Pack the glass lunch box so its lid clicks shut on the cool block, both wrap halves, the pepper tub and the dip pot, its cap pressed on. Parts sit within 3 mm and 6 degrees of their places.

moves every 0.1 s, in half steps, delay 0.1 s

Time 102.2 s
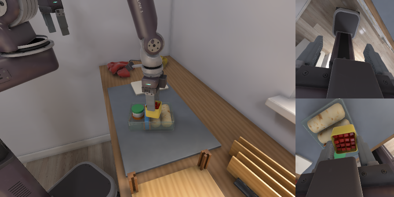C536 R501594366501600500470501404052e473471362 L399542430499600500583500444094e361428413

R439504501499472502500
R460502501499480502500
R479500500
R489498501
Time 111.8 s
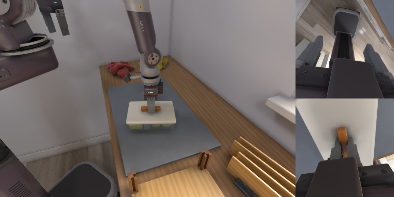C536 R499607374500600500499500400015e476484368 L399542431499600500583500444094e362428413

R496520499
R496524499
hold
R496526499
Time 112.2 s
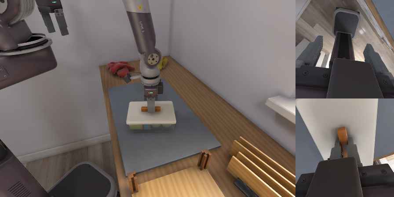C536 R499608374500600500499500400015e476484368 L398542430500600500583500444094e362428414

hold
hold
R496516499e496512499
R496508499e492508498
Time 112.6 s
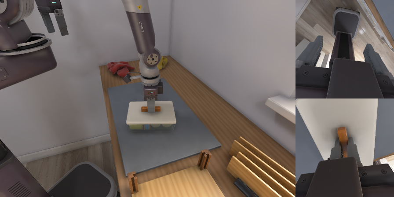C536 R499608374501600500499500400015e476485368 L398542430500600500583500444094e362428414

R496500499
R496494499
hold
hold
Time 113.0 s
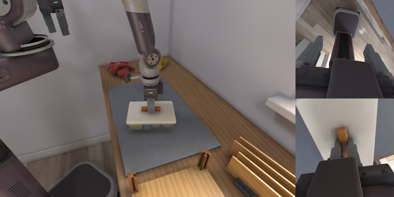C536 R499608374501600500499500400015e475484368 L399542431499600499583500444094e362428413

R496492499
hold
R496496499500500500500
hold
hold
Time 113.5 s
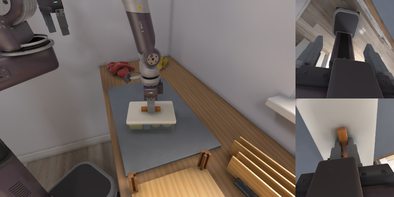C536 R499608374501600500499500400015e475484368 L399542431499600500583500444094e362428413

hold
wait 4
R498496499500500500513
R496496499
hold
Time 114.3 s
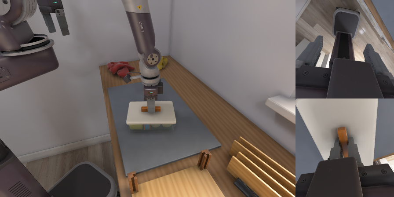C536 R499607374500600500499500400028e475484368 L399542431499600500583500444094e362428413

R496482499
R498458501
R492438500
R485426496499500502532
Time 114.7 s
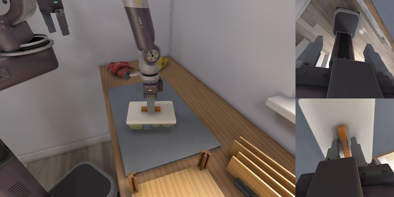C536 R499605374501600500499500400028e473480367 L399542430499600500583500444094e362428413

R467422491
R448426485
R438436483
R440446483
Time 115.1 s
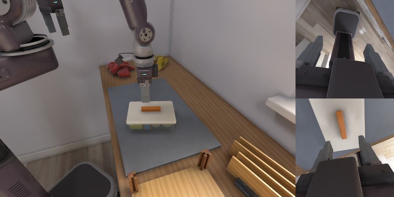C536 R492587372500600500499500400060e465465365 L399542430499600499583500444094e362428413

R452460486
R467472491
R481484495
hold
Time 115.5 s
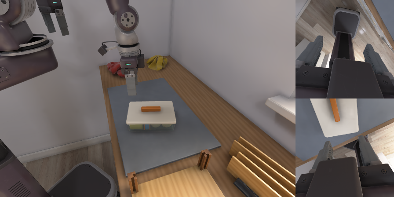C536 R482578369500600500499500400060e455456362 L398542430499600500583500444094e362428413

hold
hold
R498498499
hold
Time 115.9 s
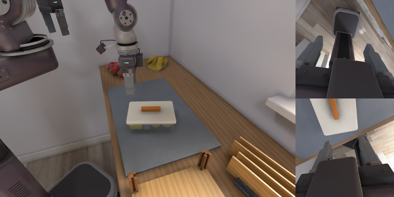C536 R482577369500600500499500400060e455456362 L399542430499600500583500444094e362428413

hold
hold
hold
hold
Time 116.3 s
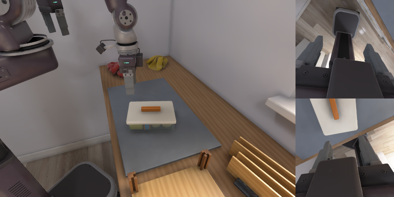C536 R482577369500600500499500400060e455455362 L399542430499600500583500444094e362428413

hold
hold
hold
hold
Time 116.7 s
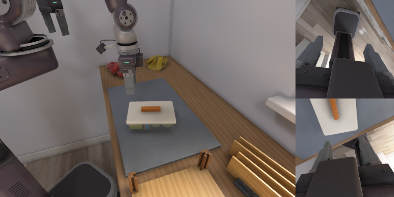C536 R482577369500600500499500400060e455455362 L399542430499600500583500444094e362428413

done
